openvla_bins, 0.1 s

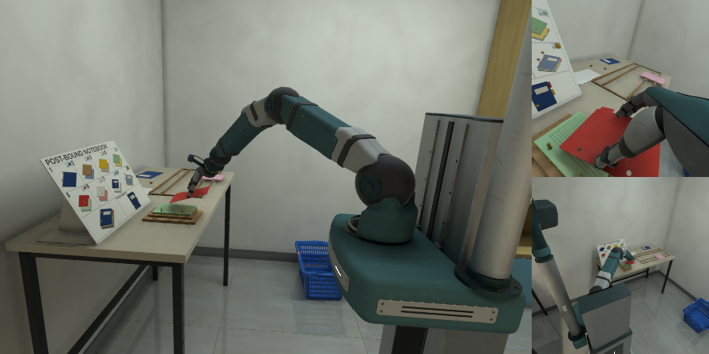R -298 53 1247, -53 83 19, -16 -31 94, 74, tips 17 0 126, 21 81 125, 4 98 125. Base. Camera 477, 6 -97 -25

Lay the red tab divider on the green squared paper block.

121 131 130 127 131 142 156 128 128 128 128 128 128 128 128 128 128 128 128
